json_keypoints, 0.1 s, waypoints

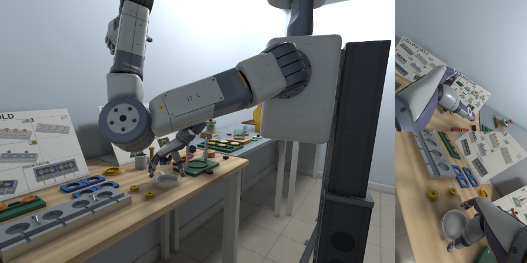R 459 78 42, 0 0 -100, 90 43 0, 96, tips 15 -11 123, 23 106 124, 6 106 125, -10 40 66, -21 39 60. L 552 138 509, 24 -91 -34, -95 -29 9, 96, tips 15 12 123, 21 -106 124, 4 -106 125, -13 -107 122, -28 -104 102. Base. Camera 2 779 368, 42 -89 -19, -90 -43 1
{"right": {"points": [459.5, 78.0, 161.8, 406.7, 53.4, 41.9, 511.4, 103.3, 41.7], "thumb": [15.0, -11.2, 123.0], "index": [23.3, 105.6, 124.3], "middle": [5.9, 105.5, 125.3], "ring": [-9.5, 39.9, 66.2], "little": [-21.0, 39.3, 59.9]}, "left": {"points": [523.1, 246.8, 549.9, 497.1, 120.9, 514.7, 607.6, 154.5, 503.9], "thumb": [15.0, 12.0, 123.1], "index": [21.1, -105.6, 124.2], "middle": [4.0, -106.2, 125.3], "ring": [-12.6, -106.9, 121.5], "little": [-28.1, -104.4, 102.2]}, "base": [0.0, 0.0, 0.000]}

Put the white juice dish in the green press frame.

{"right": {"points": [459.5, 78.0, 157.6, 406.7, 53.3, 37.7, 511.4, 103.2, 37.4], "thumb": [14.9, -12.0, 123.1], "middle": [5.9, 105.3, 125.3], "ring": [-9.6, 39.9, 66.1], "little": [-21.6, 38.6, 60.9]}, "left": {"points": [522.9, 246.1, 549.9, 496.9, 120.2, 514.8, 607.4, 153.9, 503.9]}, "base": [0.0, 0.3, 0.000]}
